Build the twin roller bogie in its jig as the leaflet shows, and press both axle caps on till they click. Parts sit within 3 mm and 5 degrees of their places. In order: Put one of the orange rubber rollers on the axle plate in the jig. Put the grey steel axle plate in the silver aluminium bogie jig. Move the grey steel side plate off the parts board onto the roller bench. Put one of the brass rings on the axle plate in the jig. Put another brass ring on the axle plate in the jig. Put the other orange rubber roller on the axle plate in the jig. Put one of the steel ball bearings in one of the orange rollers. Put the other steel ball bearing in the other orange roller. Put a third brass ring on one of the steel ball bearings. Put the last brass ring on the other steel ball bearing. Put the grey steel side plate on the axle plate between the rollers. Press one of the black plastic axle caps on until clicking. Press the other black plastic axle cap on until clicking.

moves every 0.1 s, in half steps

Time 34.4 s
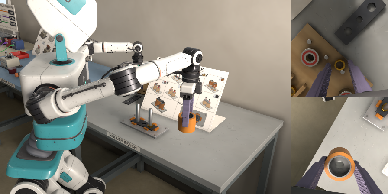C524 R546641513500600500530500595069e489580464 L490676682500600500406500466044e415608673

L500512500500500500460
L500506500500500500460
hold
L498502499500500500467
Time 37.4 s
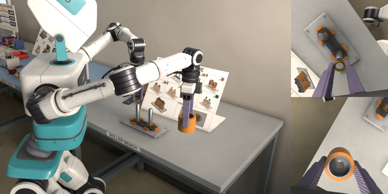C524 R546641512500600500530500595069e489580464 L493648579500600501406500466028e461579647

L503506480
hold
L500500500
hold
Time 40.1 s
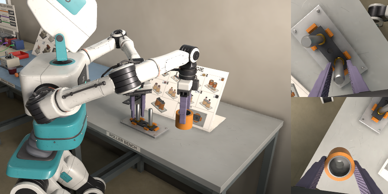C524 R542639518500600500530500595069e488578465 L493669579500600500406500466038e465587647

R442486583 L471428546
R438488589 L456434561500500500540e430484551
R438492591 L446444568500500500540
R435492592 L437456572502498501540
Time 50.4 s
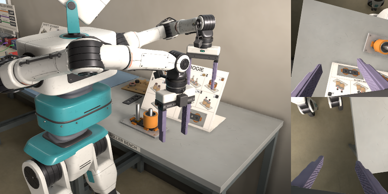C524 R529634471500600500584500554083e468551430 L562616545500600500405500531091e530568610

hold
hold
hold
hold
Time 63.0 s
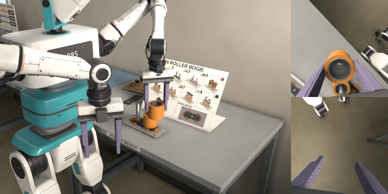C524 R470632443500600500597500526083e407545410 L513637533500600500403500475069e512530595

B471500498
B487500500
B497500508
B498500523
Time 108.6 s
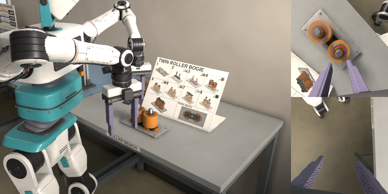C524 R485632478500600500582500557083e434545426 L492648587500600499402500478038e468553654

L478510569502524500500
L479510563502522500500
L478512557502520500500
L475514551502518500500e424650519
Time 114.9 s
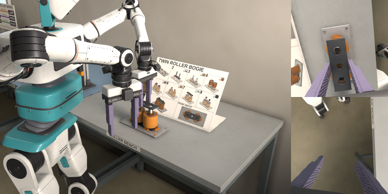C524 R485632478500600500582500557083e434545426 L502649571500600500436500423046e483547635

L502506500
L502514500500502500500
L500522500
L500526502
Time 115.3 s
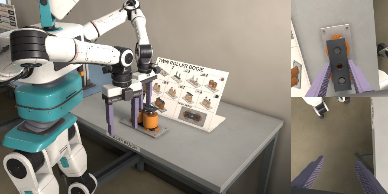C524 R485632478500600500582500557083e434545426 L502653571500600500435500424046e484548634

L500522500
L502518498500500500510
L502510498
hold
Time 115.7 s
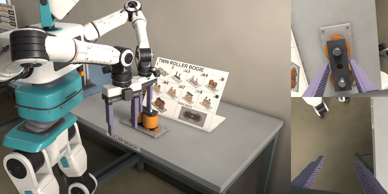C524 R485632478500600500582500557083e434545426 L502656571500600500435500424056e486550633

L500500500
hold
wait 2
L500486500
L500470502e489496514
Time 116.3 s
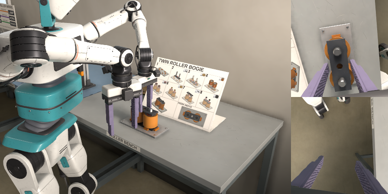C524 R485632478500600500582500557083e434545426 L502655571500600500435500424056e485549633

L495446507
L490428521
L486426548
L481440576500500502488
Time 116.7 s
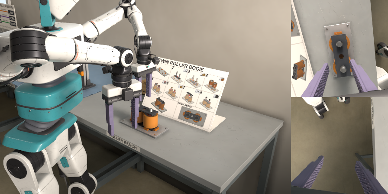C524 R485632478500600500582500557083e434545426 L500641576501600500435500424056e477547643

L476458593
L475474601502498500500e415582593
L474484605e413618582
L476492607
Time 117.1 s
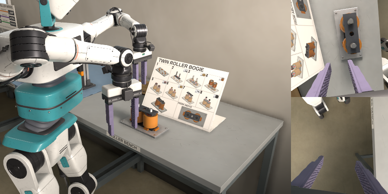C524 R485632478500600500582500557083e434545426 L495634597501600498436500424044e457565664

L479498608
L484504607e427636512
L490508608504500503500e428584504
L493510610e430544504
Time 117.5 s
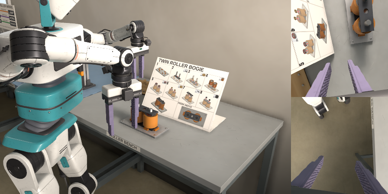C524 R485632478500600500582500557083e434545426 L492634620501600498435499424044e440596668

L503514612e443530500
L511516612e458522499
L522520607e474510500
L531522605
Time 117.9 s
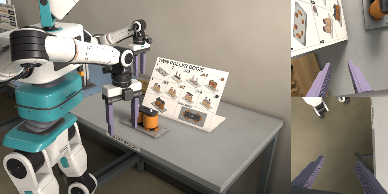C524 R485632478500600500582500557083e434545426 L494638643500600498435499424044e430601668

L540524600
L546528597
L553530592
L558532589504498499500
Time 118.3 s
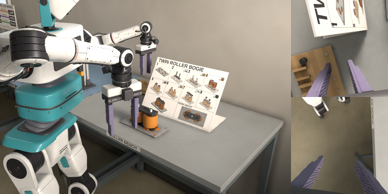C524 R485632478500600500582500557083e434545426 L503643663499600498435498424044e432598668

L562538586
L563542582
L562548578502500498500
L559552573
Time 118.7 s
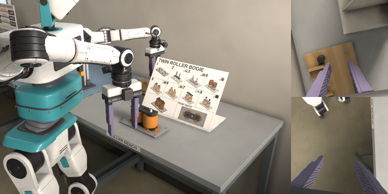C524 R485632478500600500582500557083e434545426 L516653680499600498436498423044e443588669

L548552561
L538550549
L530548538
L522540524
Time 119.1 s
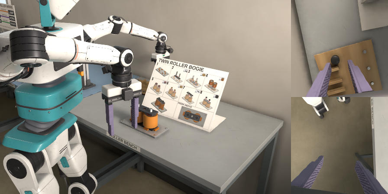C524 R485632478500600500582500557083e434545426 L524663690499600499436498423044e460572663

L514528513
hold
L504502503
hold
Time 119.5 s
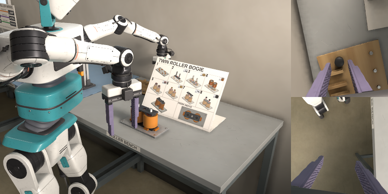C524 R485632478500600500582500557083e434545426 L526667692500600499436499423044e464572661

hold
R500504500 L500504502
R500516500e500516500 L498516502e500512500
R500532500e500532500 L500532500e500528500
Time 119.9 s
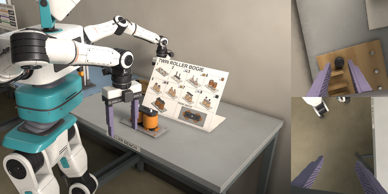C524 R485635478500600500582500557083e434546426 L526670692500600500436500423044e464573661

R500540500e500540500 L502540500e500538500
R500534500e498536500 L502534500e498536500
R500522500e498524500 L500522500e498524502
hold
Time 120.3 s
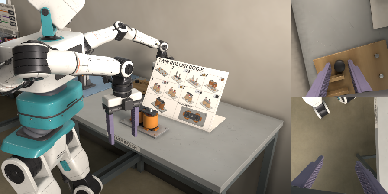C524 R485641478500600500582500557083e434554426 L526676692500600500436500423044e464580661

hold
hold
hold
L500504500502498500460
L500504500502498500460
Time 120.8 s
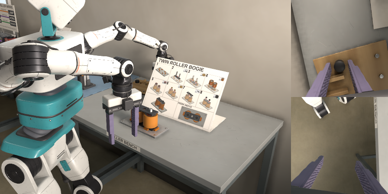C524 R485641478500600500582500557083e434554426 L526676692500600500436500423044e464580661

L500502500500500500460
L500502500500500500467
hold
hold
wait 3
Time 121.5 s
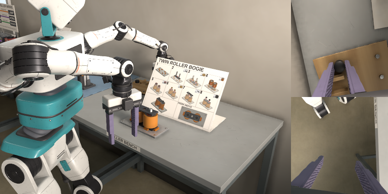C524 R485641478500600500582500557083e434554426 L526676692500600500437500423028e464580661

L498488500
L494470499
L487454496
L479448492e440536532
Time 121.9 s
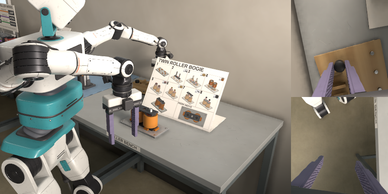C524 R485641478500600500582500557083e434554426 L524669691500600501437501423028e458580664

L478444486498502502500e436566528
L470436475e444588517
L459424465e450580508
L449422455502498502500e457562503
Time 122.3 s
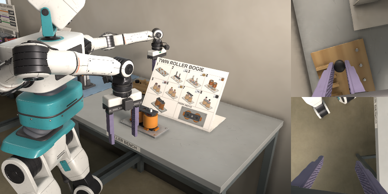C524 R485641478500600500582500557083e434554426 L518654685501600500436501423028e446597668

L445428442e461540501
L443440429e465520504
L445450420e466502506
L448458410e466490508
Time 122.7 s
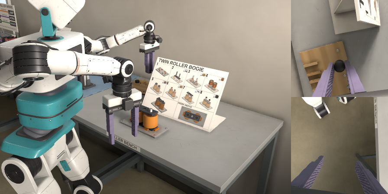C524 R485641478500600500582500557083e434554426 L506641669501600501437502423028e437604668

L454466403e474484508
L459474398e487482506
L463480396e493484505
L472488392e508482503
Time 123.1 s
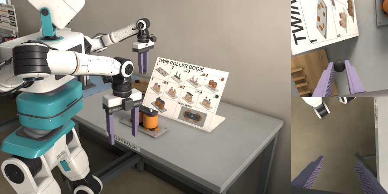C524 R485641478500600500582500557083e434554426 L498636647501600501437502423028e433601670

L480492389
L489496387
L497500386498502502500
L505504387
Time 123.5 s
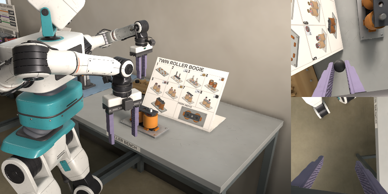C524 R485641478500600500582500557083e434554426 L497635623501600501436502423028e441594669

L511508388
L517512389
L521514388
L523516388e582410447
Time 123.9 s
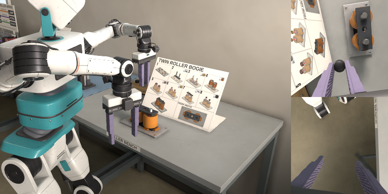C524 R485641478500600500582500557083e434554426 L501638600500600501436501423028e458578664

L527520391e582414433
L528522393e578426422
L526526393e574434409
L522530396e566438402
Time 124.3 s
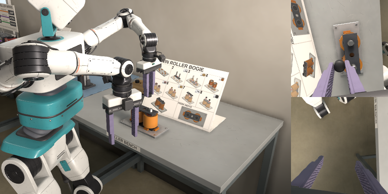C524 R485641478500600500582500557083e434554426 L508642578500600501436501423028e476561646

L517532403e555452406
L510530429e540480432
L503526458
L499518480
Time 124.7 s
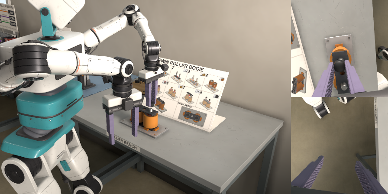C524 R485641478500600500582500557083e434554426 L510648565500600501436501423028e485554631

L499508492
hold
hold
L498510500
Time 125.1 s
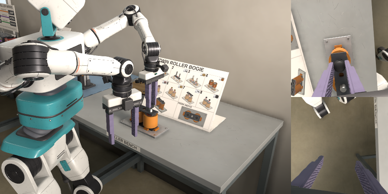C524 R485641478500600500582500557083e434554426 L510648564500600500436500423028e485555630

L496520499
L498526500
L500526500
L498522500
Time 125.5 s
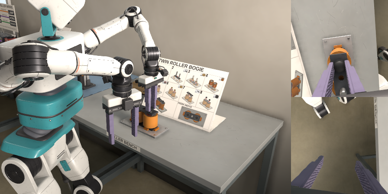C524 R485641478500600500582500557083e434554426 L509654564500600500436500423028e487556629

L500516500
hold
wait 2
L498506498
L498502498
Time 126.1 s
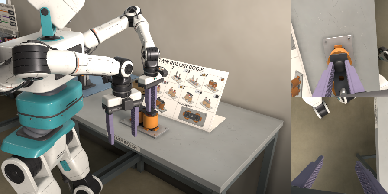C524 R484641478500600500582500557083e434554426 L509654565500600501436501423028e487556629

L498498498
L498496498
hold
hold
L500500500500500500500
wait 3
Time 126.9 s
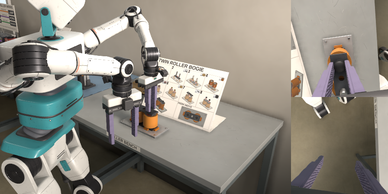C524 R485641478500600500582500557083e434554426 L509654565501600501436501423028e487556629

L500500500500500500512
hold
hold
hold
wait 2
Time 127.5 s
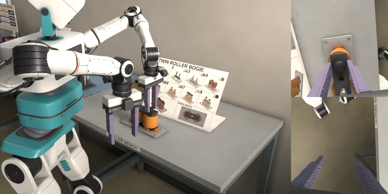C524 R485641478500600500582500557083e434554426 L509654565501600501436501423040e487556629

L498494502
L497478504
L493462515
L486452544500500502500
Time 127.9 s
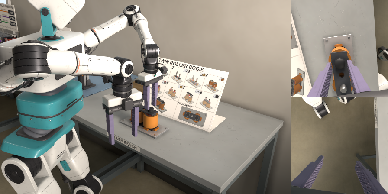C524 R485641478500600500582500557083e434554426 L509649566501600501436501423040e485554631

L477454575500500502504
L471466597e433532598
L468478604
L465490608
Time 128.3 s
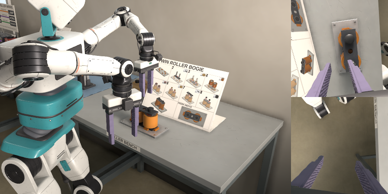C524 R485641478500600500582500557083e434554426 L503641585500600499436500423044e470560652

L465498610
L467504612
L469508610
L469510610e417650522
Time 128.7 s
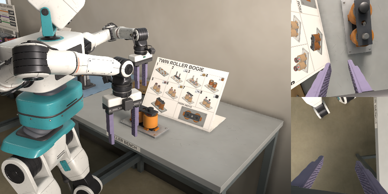C524 R485641478500600500582500557083e434554426 L496641608501600499436499423044e450589667

L471512611504500501500e415618508
L473516613e414572504
L477518614e416536504
L480518616e418512504
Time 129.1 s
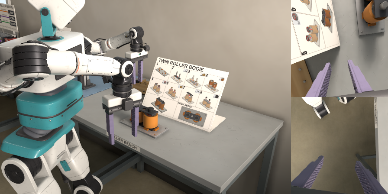C524 R485641478500600500582500557083e434554426 L490644632501600499436500423044e431608668

L484518617e431506500
L488518616e446510497
L493520614
L497524615
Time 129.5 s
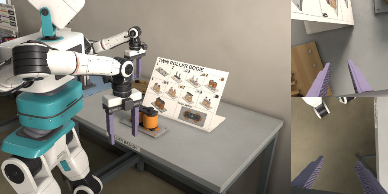C524 R485641478500600500582500557083e434554426 L487649656500600499436500423044e418611667

L499524615
L501524616
L503526614
L505528614
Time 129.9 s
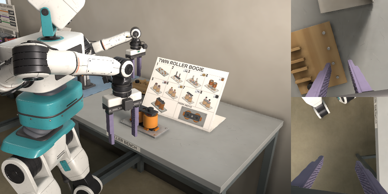C524 R485641478500600500582500557083e434554426 L487654681500600499436499423044e417610667

L505528614
L505530614
L505532610
L504534604
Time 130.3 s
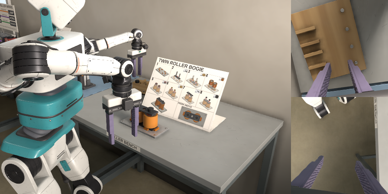C524 R485641478500600500582500557083e434554426 L487661704500600499436499423044e423606669

L501532589
L499526563
L500518536
hold
